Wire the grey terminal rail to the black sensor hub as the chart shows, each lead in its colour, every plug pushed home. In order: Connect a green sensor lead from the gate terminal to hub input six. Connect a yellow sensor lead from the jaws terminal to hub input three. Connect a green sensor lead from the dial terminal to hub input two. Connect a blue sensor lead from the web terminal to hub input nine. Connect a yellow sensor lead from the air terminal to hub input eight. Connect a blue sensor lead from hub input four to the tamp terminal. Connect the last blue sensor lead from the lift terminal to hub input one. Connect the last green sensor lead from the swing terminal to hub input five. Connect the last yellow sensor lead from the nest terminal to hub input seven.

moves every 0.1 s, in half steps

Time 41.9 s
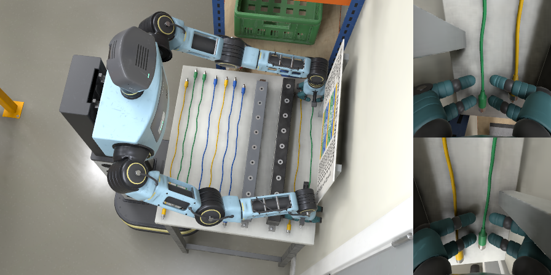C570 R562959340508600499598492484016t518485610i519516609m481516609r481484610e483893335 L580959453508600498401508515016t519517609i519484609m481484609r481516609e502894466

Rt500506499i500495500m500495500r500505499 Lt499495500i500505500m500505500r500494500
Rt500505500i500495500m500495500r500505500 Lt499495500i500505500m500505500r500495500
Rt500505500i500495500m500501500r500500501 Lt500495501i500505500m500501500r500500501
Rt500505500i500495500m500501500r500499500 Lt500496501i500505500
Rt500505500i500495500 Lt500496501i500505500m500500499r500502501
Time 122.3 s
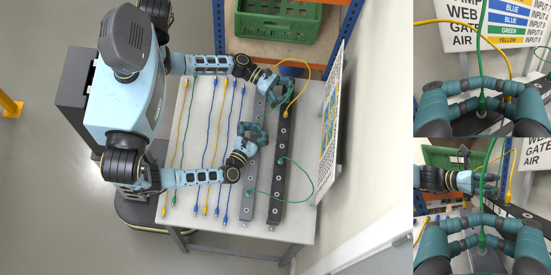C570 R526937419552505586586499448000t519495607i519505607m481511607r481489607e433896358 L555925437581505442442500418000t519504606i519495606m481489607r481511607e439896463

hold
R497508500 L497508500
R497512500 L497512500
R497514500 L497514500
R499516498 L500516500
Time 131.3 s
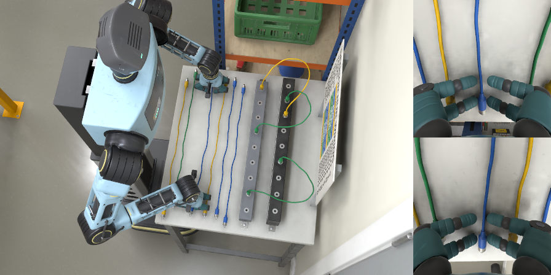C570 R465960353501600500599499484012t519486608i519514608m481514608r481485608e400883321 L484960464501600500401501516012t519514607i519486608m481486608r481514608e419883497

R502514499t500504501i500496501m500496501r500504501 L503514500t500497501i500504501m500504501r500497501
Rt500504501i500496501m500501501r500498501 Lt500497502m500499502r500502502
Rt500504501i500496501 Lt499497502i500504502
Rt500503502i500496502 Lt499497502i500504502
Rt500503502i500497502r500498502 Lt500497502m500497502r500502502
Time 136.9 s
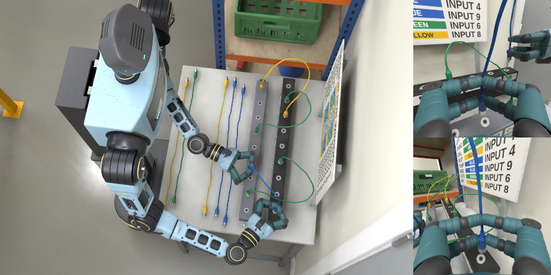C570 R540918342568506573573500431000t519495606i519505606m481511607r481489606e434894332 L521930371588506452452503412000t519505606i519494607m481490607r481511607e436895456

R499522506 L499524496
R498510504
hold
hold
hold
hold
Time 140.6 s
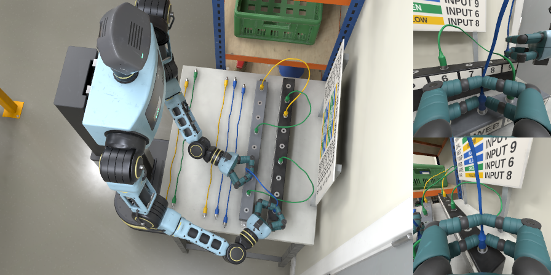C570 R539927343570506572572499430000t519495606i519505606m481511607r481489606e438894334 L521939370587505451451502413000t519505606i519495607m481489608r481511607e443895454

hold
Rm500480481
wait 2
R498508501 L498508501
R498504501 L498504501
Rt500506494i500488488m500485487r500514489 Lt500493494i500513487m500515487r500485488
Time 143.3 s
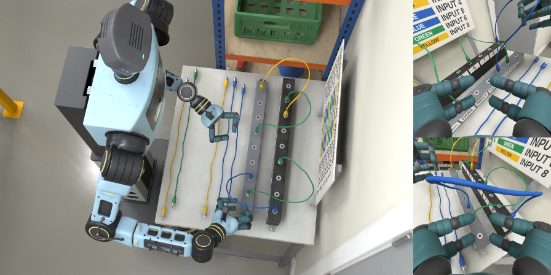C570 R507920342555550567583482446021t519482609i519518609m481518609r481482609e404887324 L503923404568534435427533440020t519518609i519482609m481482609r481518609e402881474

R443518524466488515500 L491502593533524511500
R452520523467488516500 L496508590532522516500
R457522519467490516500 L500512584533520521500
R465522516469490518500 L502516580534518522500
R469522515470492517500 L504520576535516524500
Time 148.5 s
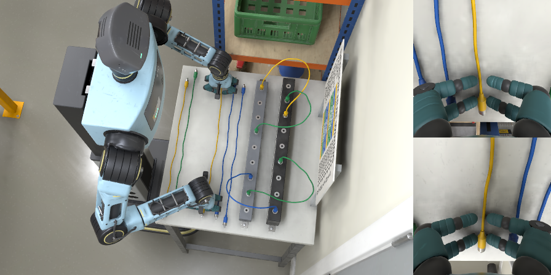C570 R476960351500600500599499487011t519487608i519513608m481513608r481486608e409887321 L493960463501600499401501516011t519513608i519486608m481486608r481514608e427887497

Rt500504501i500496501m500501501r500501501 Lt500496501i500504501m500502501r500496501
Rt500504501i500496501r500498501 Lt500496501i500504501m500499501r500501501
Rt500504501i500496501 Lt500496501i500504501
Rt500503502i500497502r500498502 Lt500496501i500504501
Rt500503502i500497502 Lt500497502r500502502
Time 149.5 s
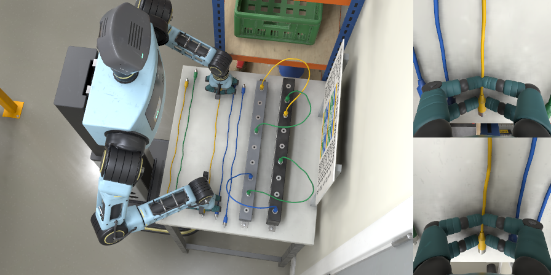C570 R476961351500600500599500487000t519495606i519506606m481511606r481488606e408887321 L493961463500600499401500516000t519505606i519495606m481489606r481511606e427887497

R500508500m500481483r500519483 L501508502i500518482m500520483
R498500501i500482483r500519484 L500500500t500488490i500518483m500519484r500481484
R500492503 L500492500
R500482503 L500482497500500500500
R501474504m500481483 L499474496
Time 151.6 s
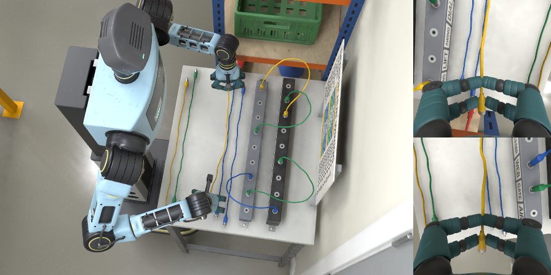C570 R482935350512595530596496473000t518495606i519505606m481511607r481489606e401881315 L500935453502597477400501497000t519505606i519495606m481489607r481511607e428889492

R526440478537518483500 L539438452484470492500
R526446474537518483500 L541442448487468489500
R526452471536518481500 L542444445490466490500
R526458468536520481500 L546448441495466489500
R528462467535520480500 L548454440496464488500
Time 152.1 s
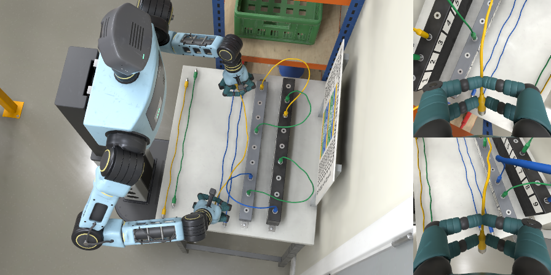C570 R488923344530580552590493458000t518495606i519505606m481511607r481489606e395879317 L510922441515594470404506471000t519505606i519495606m481489607r481511607e433894482

R528468467535520480500 L551458434498462487500
R530472466534520478500 L551460428497462485500
R529476469532522476500 L553464420494466482500
R531480475531522478500 L551466411489470481500
R533486484529520479500 L548470403484474477500
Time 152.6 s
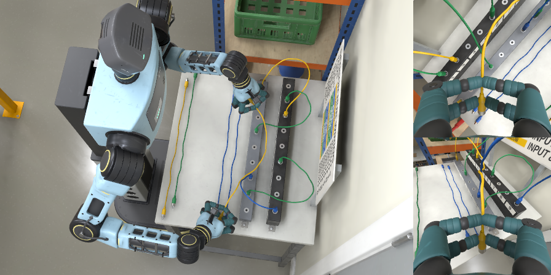C570 R496916337552557564581492442000t518495606i519505606m481511607r481489606e394882324 L522913423534590474418515445000t519505606i519495606m481489607r481511607e441897467

R533490491528518477500 L545474398477480475500
R532494496525518480500 L541480396472488471500
R531498502521516482500 L535484398469494471500m500520481
R528502507519514486500 L528490403468500469500
R524506512518512487500 L523494406465504469500
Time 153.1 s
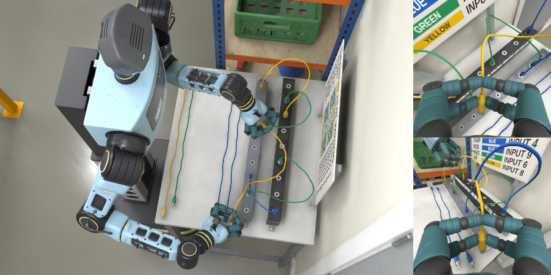C570 R504914336567535565572493431000t518495606i519505606m481511607r481489606e398887331 L532908399554575461427518434000t519505606i519495606m481489607r481511607e442896456

R522508516515510489500 L520498411465506469500
R521510519512510489500 L516500417463508470500
R521510519511508492500m500480482 L514502421464510471500
R521512519511508492500 L513506423464512471500
R521514519511508492500 L513510423464512471500
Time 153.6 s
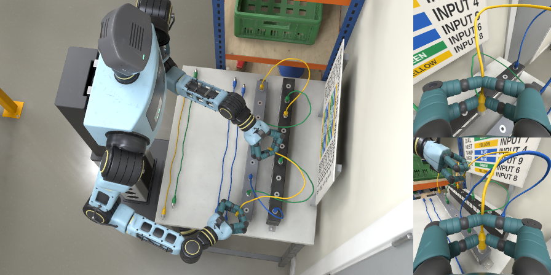C570 R509916339574523564566495425000t518495606i519505606m481511607r481489606e401890338 L537907378564548441427516434000t519505606i519495606m481489607r481511607e441895455

R520520520511510492500 L512514425464510474500
R520524520510510493500 L512518425462510475500
R520528520509508491500 L510522426462510478500
R517534520509508491500 L509530431464510481500
R514540519509508491500 L508538440469508488500
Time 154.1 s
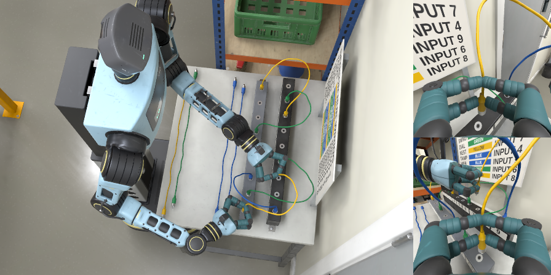C570 R514922343579512560561498420000t518495606i519505606m481511607r481489606e406893344 L540910359565517426424511436000t519505606i519495606m481489607r481511607e451895454

R512544516508508494500 L507544453474508494500
R508544514506506495500 L504546465480506500500
R504540512505506496500 L501544482487504502500
R501534509 L499538491494504505500
R499522506 L499524498
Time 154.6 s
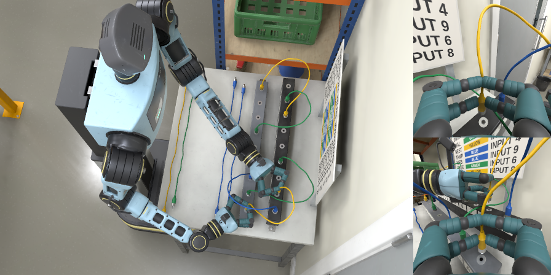C570 R517932346582505556556500417000t518495606i519505606m481511607r481489606e412895349 L541919350562505422422502438000t519505606i519495606m481489607r481511607e464893452

L498510501500502503500
hold
hold
hold
hold
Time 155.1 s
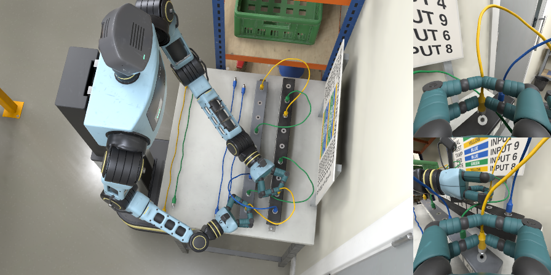C570 R517933346582506556556500417000t518495606i519505606m481511607r481489606e412895349 L541921350561505421421501439000t519504606i519495606m481489607r481511607e465892452

L498500504i500518482
R498498504 L496500505
hold
hold
hold
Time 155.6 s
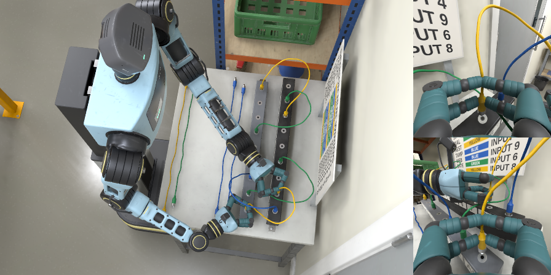C570 R517933346582506556556500417000t518495606i519505606m481511607r481489606e412895349 L541921351561505421421501439000t519504606i519495607m481489607r481511607e465892453

R496504501 L497504500
R496510501499500498500 L497510500
R497512502 L496512501
R498510501 L497510502
R498510501 L497510502
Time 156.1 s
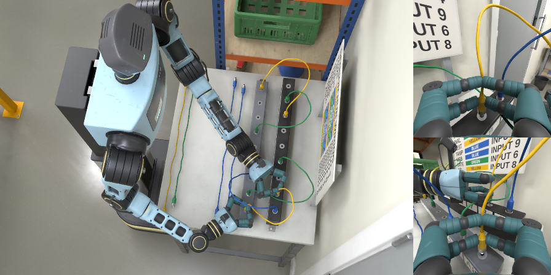C570 R516935346583505556556499417000t518495606i519505606m481511607r481489606e413895349 L541923350561505421421501439000t519504606i519495607m481489607r481511607e466892452

R498510501 L498510501
R497510502 L498508501
R498508501 L500508503
R500506503
Rm500480481
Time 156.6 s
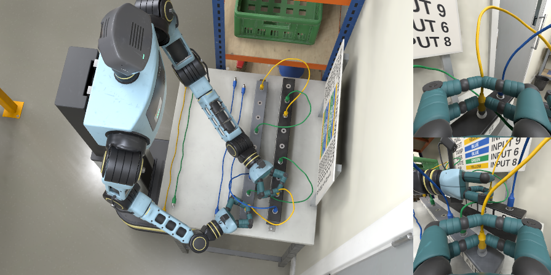C570 R516937346583505556556499417000t518495606i519505606m481511607r481489606e414895349 L541925350561505421421501438000t519504606i519495607m481489607r481511607e467891451

hold
R498502501 L498504501
hold
hold
R498506501 L498508504
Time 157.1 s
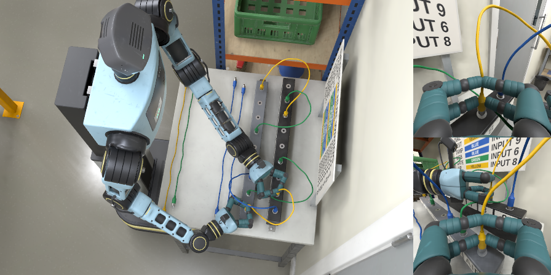C570 R516937346583505556556499417000t518495606i519505606m481511607r481489606e414895349 L541925350561505421421501438000t519504606i519495607m481489607r481511607e467891451

R498510501 L498512504
R498514501 L497514502
R498514501 L498516501
R497516500 L500518503
R497516500 L500518503
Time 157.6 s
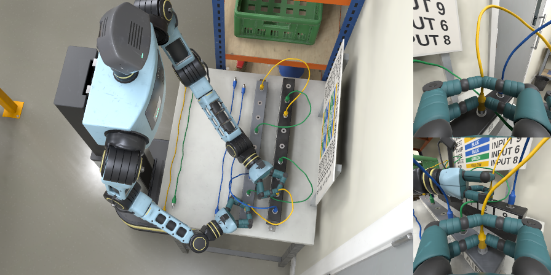C570 R516939346583506556556498417000t518495606i519505606m481511607r481489606e415895348 L541926350561505421421501439000t519504606i519495607m481489608r481511607e468891450

L500518503
hold
L500510503
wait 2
R498504501 L500506503
R498502501t500511491 L500502503
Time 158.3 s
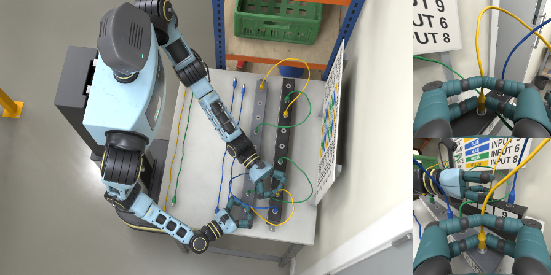C570 R516939346583506556556498417000t518495606i519505606m481511607r481489606e415896348 L541927350561505421421501439000t519504606i519495607m481489608r481510607e468891450

Rt500506495i500488489m500485487r500514489 Lt500494494i500512488m500515487r500486488
Rt500495501i500501499m500497497r500503498 Lt500505500i500499498m500504496r500497497
Rt500488503i500512503m500506501r500494502 Lt500513503i500489502m500495501r500506502
Rt500487503i500514503m500507502r500493503 Lt500514503i500487502m500493501r500508502
Rt500488503i500514503m500507502r500493503 Lt500512503i500487502m500493501r500508502
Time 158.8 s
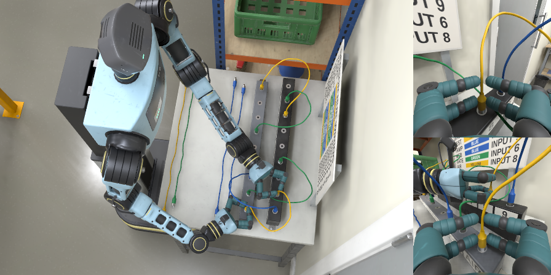C570 R516939346583506556556499417011t518486608i519513608m481515608r481485608e415896348 L541927350561506421421501439011t519515608i519487608m481485608r481515608e467891450

Rt500495501i500507501r500496502 Lt500504501i500493501m500496501r500506502
Rt500499500i500502500m500502500r500499500 Li500498501m500499501r500504502
R494496502t500502500i500499500 L494496505t500498500
R485494493m500499500 L488494514i500501500m500501500
R474488484498500501500t500501500m500499500 L479488525500498500500
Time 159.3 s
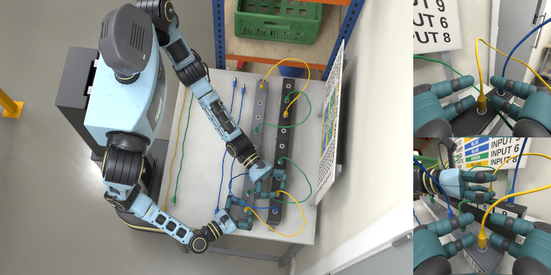C570 R516939345583506556556499417021t518482609i519519609m481519609r481482609e415895348 L541927351561506421421501438021t519518609i519481609m481482609r481520610e466892451

R462476478495498504500 L467472536506496501500
R456464473492498506500 L461456545511494502500r500499500
R455456479487494509500 L457448553521494505500r500499499
R462454488482492513500 L459454562530496510500r500498499
R470458500481490514500 L462470570538498515500
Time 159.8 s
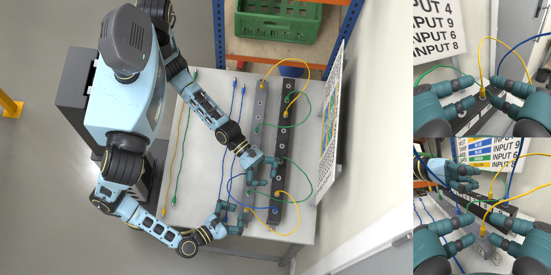C570 R507932340580516558559496419020t518482609i519518609m481518609r481482609e403892346 L532918361563517425423506437020t519518609i519482609m481482609r481520610e447896458

R476466505478490514500 L464488573540500518500
R480472510477488512500 L464500573540502518500
R482476513477488512500 L463506571540504521500r500499500
R482478516478488511500 L463508571541504519500
R482480516477490509500 L465512570541504519500e479496515
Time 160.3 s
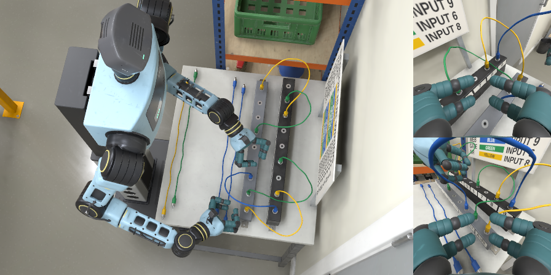C570 R502926342572535560566489426020t518482609i519518609m481518609r481482609e395888341 L524918378557549434420514442020t519518609i519482609m481482609r481518609e432895461

R483482515475490510500 L463514571541504519500e487498517
R483482515475490510500 L464516573541504519500
R483486515475488513500 L466518579541506519500
R485490516473488514500 L467520584541508519500
R485496516471486518500 L470522591541510519500
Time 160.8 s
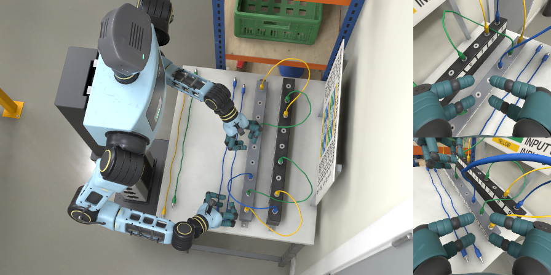C570 R498923345563553557574482435020t518482609i519518609m481518609r481482609e390884336 L516922395546575452415520451020t519518609i519482609m481482609r481518609e429895466

R487500517470484520500 L472524597541512519500
R489506515468484521500 L475526605540516521500
R489512513466482522500 L480526609535518521500
R489518513466482525500 L487526608531522519500
R493522510466482525500 L491526606527522517500
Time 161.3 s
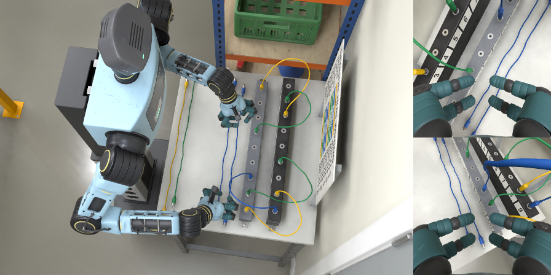C570 R495925348545576547584480450020t518482609i519518609m481518609r481482609e394883327 L510928419529591471407519468020t519518609i519482609m481482609r481518609e432895477

R494528509467482526500 L495526602523524518500
R494532509466482525500 L499528600520524517500
R493536508466482525500 L500530599519526516500
R492538506465482523500 L498532596519526516500
R489542505466482522500 L494534591519526516500
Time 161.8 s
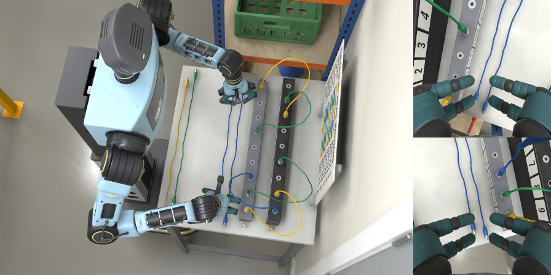C570 R493933349523593529594487467020t518482609i519518609m481518609r481482609e405886321 L509935442513598482401511490020t519518609i519482609m481482609r481518609e436892490

R488546504466482522500 L492538585519524513500
R485548503470484520500 L490542574518522511500
R484550502471486518500 L487546564517520510500
R482550503475488516500 L485546548515518507500
R482546503479490513500 L484546536514516505500
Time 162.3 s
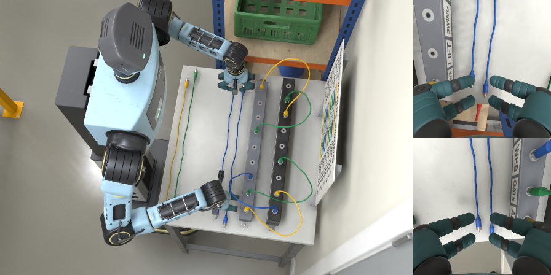C570 R490945350506600508598496481020t518482609i519518609m481518609r481482609e414889321 L507945459502600494400502508020t519518609i519482609m481482609r481518609e438889498

R484540502485494511500 L482542523511512502500
R486534501489496508500 L485534513508508501500
R490520500 L489520505
hold
R497502500
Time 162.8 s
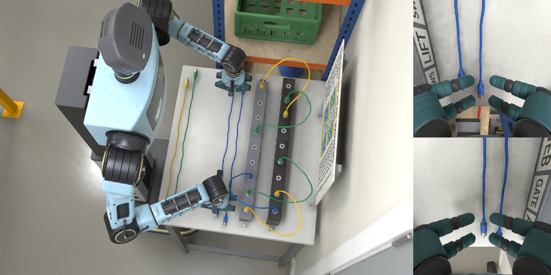C570 R487952350500600500599500485020t518482609i519518609m481518609r481482609e416890322 L504952462500600500401500515020t519518609i519482609m481482609r481518609e438888500

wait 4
R499500498
L499500498
hold
hold
hold
R497514500 L497510500
R497528500 L496522498
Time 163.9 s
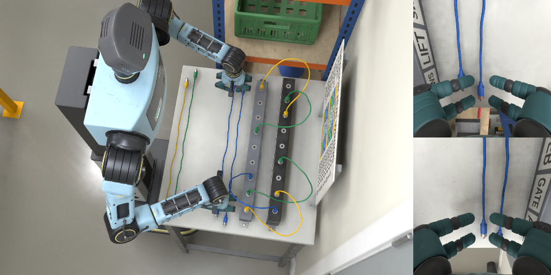C570 R487953349500600500599500485020t518482609i519518609m481518609r481482609e416890322 L504953462500600500401500514020t519518609i519482609m481482609r481518609e438888499

R497536500 L496530498
R498536501 L497532500501500502500
R496530501 L496528501
R494522502 L494522502
R496512501 L493516500
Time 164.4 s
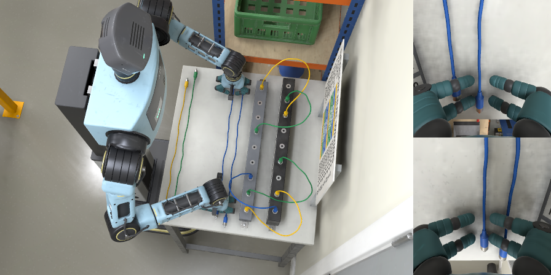C570 R487960349500600500599500485019t518482609i519518609m481518609r481482609e417890323 L504960462499600500401499514020t519518609i519482609m481482609r481518609e438889498

L490512500
Rt500499501m500501501 Lt500501500
Lm500499501r500501501
Rt500504501i500496501m500496501r500504501 Lt500496501i500504501m500504501r500496501
hold
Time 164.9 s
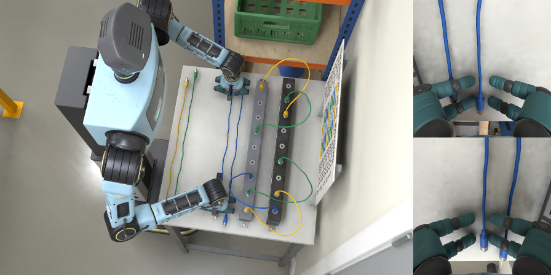C570 R487960350500600500599500485016t518484608i519516609m481516609r481484608e417890324 L503960462500600500401500514016t519516608i519484608m481484608r481515608e438889498

Rt500504501i500496501m500496501r500504501 Li500504501m500504501r500496501
Rt500504501i500496501m500496501r500504501 Lt500496501i500504501m500504501r500496501
Rt500504501i500496501m500495501r500504501 Lt500496501i500504501m500499501r500501501
Rt500504500i500495500m500501500r500499500 Lt500496501i500504501
Rt500505500i500495500r500499500 Lt500495500i500504500
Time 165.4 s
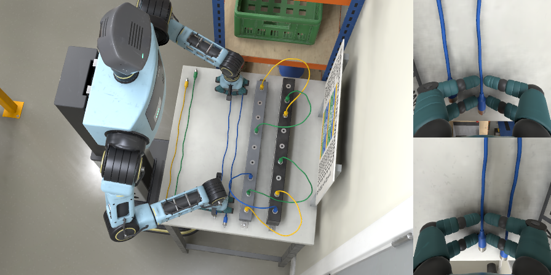C570 R487960350500600500599500485003t518491609i519510609m481513609r481487609e416890324 L503960462500600500401500514002t519509608i519490608m481486608r481513608e438889498

Rt500505500i500495500 Lt500496501i500504501
Rt500504501i500496501 Lt500496501i500504501
Ri500498501 Lt500496501i500504501
Rt501505497i500491494m500491495r500509495 Lt500498498i500504497m500504498r500496498
Rt501510491i500483485m500482486r500518486 Lt500492493i500513489m500514490r500486490
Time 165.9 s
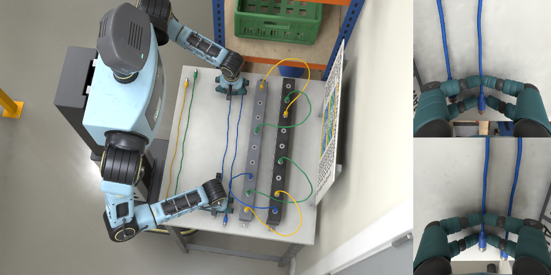C570 R487960350500600500599500485000t518495608i519508609m481512608r481488608e416890323 L502960462500600500401500514000t519506609i519492609m481486608r481513608e438889498

Rt501514487i500478477m500478479r500522479 Lt500487487i500520480m500521481r500479481
Rm500479480 Lt500486487i500521479m500521480r500479480
R498500501i500480480m500480481r500520481 L500500500i500519481m500520481r500480481
R497492502 L499492498m500520482
R498482504 L498482497
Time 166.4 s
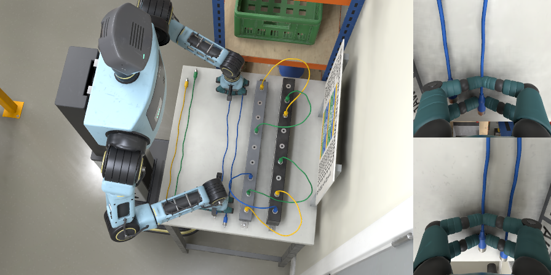C570 R487960350500600500599500485000t519496607i519506608m481511607r481489607e416891324 L503960462500600500401500514000t519504607i519494607m481488607r481510607e438889498

R498474504 L498474497
R498472504 L498472497
R498474504 L498474497
R500480503 L498480497
hold
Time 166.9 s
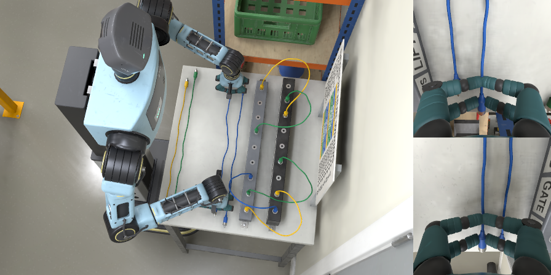C570 R487954351500600500599500485000t519496607i519506608m481511607r481489607e416890323 L502954461500600500401500514000t519504607i519494607m481488607r481510607e437888499

hold
hold
hold
hold
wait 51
R499490498503502498500 L499488498496496498500
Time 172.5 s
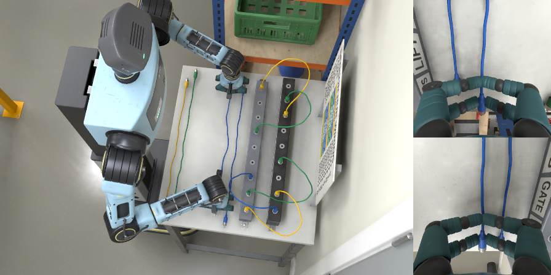C570 R487954351500600500599500485000t519496607i519506607m481511607r481489607e416890323 L503954461499600500401499514000t519504607i519494607m481488607r481510607e437888499

R502478496509504496500 L499476496490494497500
R506462495515508494500 L499460491482488496500
R510450493520514490500 L499448488478484496500
R511442492527518486500 L499438486474480494500
R515438494530522483500 L503434483472478493500
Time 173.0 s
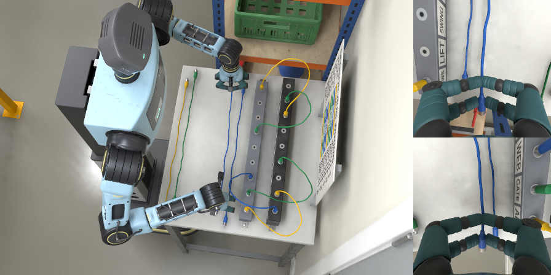C570 R489944350508599514597496475000t519496607i519506607m481511607r481489607e412888321 L503943458504599485400504503000t519504607i519494607m481488607r481510607e433887500

R516438495530524480500 L504436482471478491500
R518442497529526479500e458492513 L507440482474478492500
R518448497530526476500e456494522 L509446481476478490500
R519452499528526474500 L510452483477478492500
R518456501526526474500 L510456483480480493500
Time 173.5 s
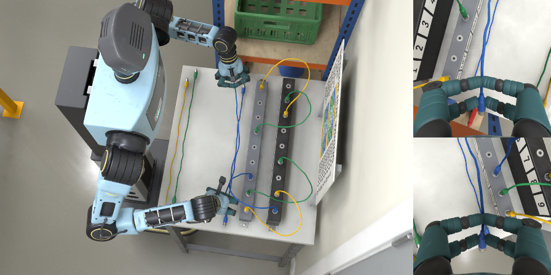C570 R494931349530590533588487454000t519496607i519506608m481511607r481489607e403886323 L505930454515593467402510484000t519504607i519494607m481488607r481510607e426886498

R520460503524526472500 L510460483480482493500
R519466506522526472500 L511466482482482493500
R519468506520526470500 L514470482484480492500
R518470507516528468500 L514472482485480493500
R518472507515528467500 L515476484485482493500
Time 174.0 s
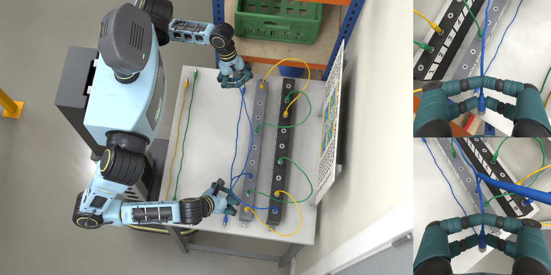C570 R499923351556574537572478435000t519496607i519506608m481511607r481489607e393885332 L509923449525587458406512468000t519504607i519494607m481488607r481510607e422887493

R519476509515528467500 L517478483487482492500
R520478510514528465500 L519480481487482492500
R519480513511528465500 L519480479486480491500
R519480516510528466500m500480481 L522480476484480492500
R520482520510528466500 L527480473480478490500
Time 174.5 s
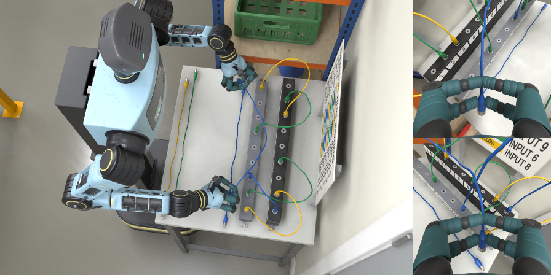C570 R504918353580552528549469419000t519496607i519506608m481511607r481489607e385882346 L513918444537580453413512453000t519504607i519494607m481488607r481510607e420889487

R521486522509526469500 L530480473479478488500
R515490517506518478500 L521486482486484491500
hold
hold
hold
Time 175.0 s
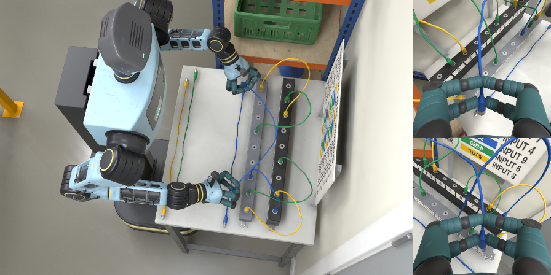C570 R507916356589541521536466413000t519496607i519506608m481511607r481489607e383881353 L517916441545575451418512444000t519504607i519494607m481488607r481510607e419890482

R500500500
R504500505501502494500 L504498495496496498500
R513496518504512485500 L520492483487488492500
R521494529508520477500 L535486470479480485500r500481482
R524494537511524475500 L545484463473476480500
